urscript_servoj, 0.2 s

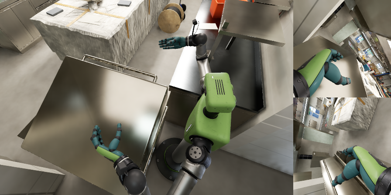R joints 70 74 -5 127 80 -89 149, 425 -318 1454, 74 68 0, 59 -64 -50, 96, tips 15 -12 123, 21 106 124, 4 106 125, -13 107 122, -28 104 102. L joints 57 73 -1 114 92 -63 104, 470 315 1469, 43 -90 -5, -90 -43 12, 77, tips 15 0 124, 21 -92 126, 4 -93 125, -12 -93 122, -28 -96 106. Camera 252 449 2007, 19 -51 -84, -93 -36 0
servoj([1.2253, 1.2904, -0.0838, 2.2204, 1.3994, -1.5494, 2.6033]) # right
rq_move(0) # right
set_thumb([0.015, -0.012, 0.123]) # right
set_index([0.021, 0.106, 0.124]) # right
set_middle([0.004, 0.106, 0.125]) # right
set_ring([-0.013, 0.107, 0.122]) # right
set_little([-0.028, 0.104, 0.102]) # right
servoj([0.9939, 1.2716, -0.0179, 1.9936, 1.5977, -1.0975, 1.8164]) # left
rq_move(50) # left
set_thumb([0.015, 0.000, 0.124]) # left
set_index([0.021, -0.092, 0.126]) # left
set_middle([0.004, -0.093, 0.125]) # left
set_ring([-0.012, -0.093, 0.122]) # left
set_little([-0.028, -0.096, 0.106]) # left

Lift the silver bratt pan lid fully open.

servoj([1.3615, 1.3127, -0.1415, 2.2348, 1.4991, -1.7196, 2.6720]) # right
servoj([1.1453, 1.2542, -0.1143, 2.0338, 1.5562, -1.1560, 1.6801]) # left
rq_move(105) # left
set_thumb([0.015, -0.012, 0.124]) # left
set_index([0.021, -0.081, 0.126]) # left
set_middle([0.004, -0.081, 0.125]) # left
set_ring([-0.012, -0.081, 0.122]) # left
set_little([-0.027, -0.086, 0.109]) # left
